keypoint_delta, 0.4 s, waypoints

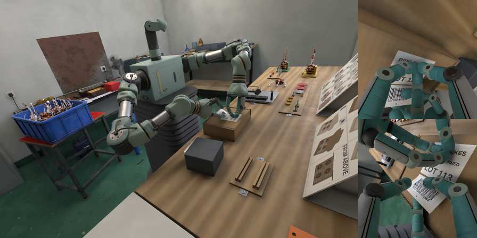R 149 384 768, 77 45 45, -30 88 -36, 23, tips 0 -19 147, 17 9 147, -17 11 145. L 209 393 724, -22 91 -35, 40 -24 -88, 0, tips 0 8 145, 6 -3 145, -7 -4 146. Base. Camera 472, -7 46 89, 99 16 0

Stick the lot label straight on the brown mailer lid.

R496494501501495502498503499t500500500i500500500m495498501 L500505499502499498499501506t500498499i498500500m505501498 B500500500
